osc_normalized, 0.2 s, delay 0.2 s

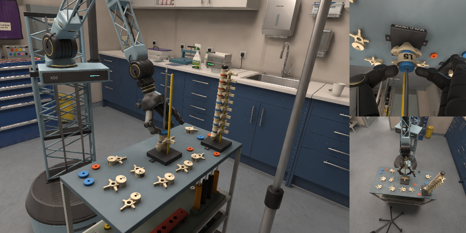R 703 311 125, 39 21 -90, -44 90 2, 36, tips 0 -33 158, 30 105 171, 0 27 160, -30 105 171. Camera 1521 -140 557, -79 49 -36, 50 86 6

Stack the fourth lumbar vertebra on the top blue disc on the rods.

[-0.189, 0.000, 0.051, -0.002, 0.022, 0.000, 0.26, 0.000, 0.004, -0.003, 0.000, 0.018, -0.014, 0.000, 0.006, 0.012, 0.000, 0.018, -0.014]
